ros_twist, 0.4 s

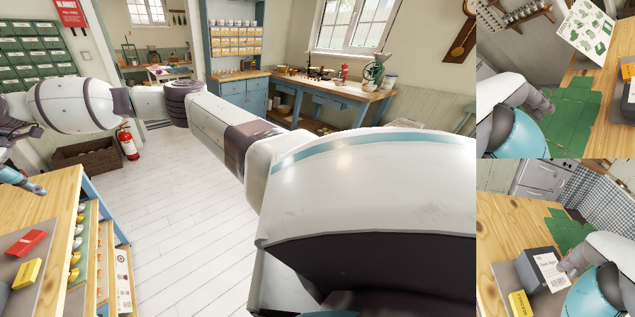R 822 -209 211, 0 3 -100, 7 100 3, 119, tips 21 -14 152, 30 130 154, 6 130 154. L 663 206 365, 0 -1 -100, -100 0 0, 119, tips 22 14 152, 30 -130 154, 6 -130 154. Base. Head -75 36. Camera 166 -84 585, 22 -78 -58, -96 -27 0

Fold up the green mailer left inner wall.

right_twist: {linear: {x: 0.000, y: 0.000, z: 0.000}, angular: {x: 0.00, y: 0.00, z: 0.00}}
right_gripper: {position: 0.119}
right_thumb: {thumb_x: 0.000, thumb_y: 0.000, thumb_z: 0.000}
right_index: {index_x: 0.000, index_y: 0.000, index_z: 0.000}
right_middle: {middle_x: 0.000, middle_y: 0.000, middle_z: 0.000}
left_twist: {linear: {x: 0.000, y: 0.000, z: 0.000}, angular: {x: 0.00, y: 0.00, z: 0.00}}
left_gripper: {position: 0.119}
left_thumb: {thumb_x: 0.000, thumb_y: 0.000, thumb_z: 0.000}
left_index: {index_x: 0.000, index_y: 0.000, index_z: 0.000}
left_middle: {middle_x: 0.000, middle_y: 0.000, middle_z: 0.000}
cmd_vel: {linear: {x: 0.106, y: -0.136}, angular: {z: 0.417}}
head: {pan: 0.00, tilt: 0.00}
